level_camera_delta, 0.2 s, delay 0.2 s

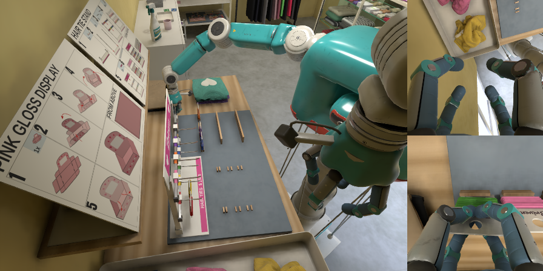R -169 781 929, 0 100 0, -64 0 -77, 2, tips 0 -7 122, 8 0 119, 0 9 119, -8 0 122. L 179 309 176, 0 100 0, -57 0 82, 42, tips 0 28 123, 28 0 123, 0 -28 123, -28 0 123. Base. Camera 861, -2 72 69, 100 3 0

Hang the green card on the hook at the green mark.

R500480500500500500498t500509494i491500495m500494496r514500491 L500500500500500500499i501500500m500499500r499500500 B500500500
